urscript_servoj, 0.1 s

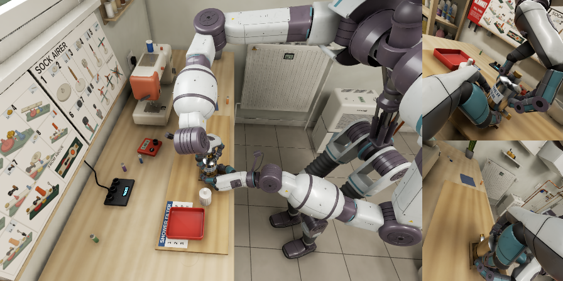R joints 104 27 -108 97 -79 101 31, 568 -100 105, 0 1 -100, -77 -64 -1, 49, tips 24 19 153, 30 88 154, 5 90 154. L joints 10 12 -31 116 -12 -34 90, 563 -84 41, 39 -80 -46, -90 -44 0, 32, tips 22 -23 153, 21 -95 154, 8 -56 79. Torso joints 499. Camera 701 465 850, -17 -66 -74, -97 23 1
servoj([1.8147, 0.4671, -1.8923, 1.7006, -1.3800, 1.7559, 0.5472]) # right
rq_move(149) # right
set_thumb([0.024, 0.019, 0.153]) # right
set_index([0.030, 0.088, 0.154]) # right
set_middle([0.005, 0.090, 0.154]) # right
servoj([0.1810, 0.2047, -0.5412, 2.0181, -0.2076, -0.5929, 1.5726]) # left
rq_move(186) # left
set_thumb([0.022, -0.023, 0.153]) # left
set_index([0.021, -0.095, 0.154]) # left
set_middle([0.008, -0.056, 0.079]) # left
set_torso([0.499])

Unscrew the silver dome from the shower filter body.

servoj([1.8647, 0.4235, -1.9718, 1.8075, -1.5893, 1.8022, 0.2257]) # right
rq_move(180) # right
set_thumb([0.023, 0.053, 0.145]) # right
set_index([0.029, 0.067, 0.148]) # right
set_middle([0.006, 0.077, 0.150]) # right
servoj([0.1851, 0.2043, -0.5429, 2.0184, -0.2083, -0.5933, 1.5707]) # left
rq_move(219) # left
set_thumb([0.026, -0.057, 0.144]) # left
set_index([0.026, -0.063, 0.146]) # left
set_middle([0.008, -0.055, 0.079]) # left
set_torso([0.498])
